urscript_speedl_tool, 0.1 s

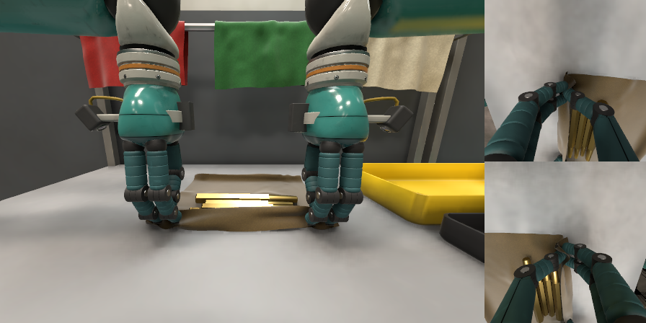R 100 111 202, 0 100 0, 0 0 -100, 0, tips 0 -7 146, 12 3 147, -12 3 147. L -98 109 204, 1 100 0, 1 0 100, 0, tips 0 5 146, 12 -4 147, -12 -3 148. Base. Head 0 13. Camera 133, 0 22 98, 100 0 0

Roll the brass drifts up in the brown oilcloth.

speedl(in_tool([0.000, -0.015, 0.004, 0.00, 0.00, 0.00]), a=5) # right
rq_move(254) # right
set_thumb([0.000, 0.000, 0.000]) # right
set_index([0.000, 0.000, 0.000]) # right
set_middle([0.000, 0.000, 0.000]) # right
speedl(in_tool([0.000, 0.012, -0.004, 0.00, 0.00, 0.00]), a=5) # left
rq_move(255) # left
set_thumb([0.000, 0.000, 0.000]) # left
set_index([0.000, 0.000, 0.000]) # left
set_middle([0.000, 0.000, 0.000]) # left
set_base([0.000, 0.000, 0.00])
set_head([0.00, 0.00])
